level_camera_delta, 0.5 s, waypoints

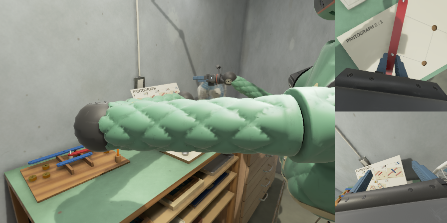R 202 163 1366, -92 7 40, 40 23 89, 110. L 67 398 956, -4 94 35, 99 0 12, 21. Camera 1345, 0 28 96, 100 0 0

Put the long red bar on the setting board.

R500500500 L500509500500500500479
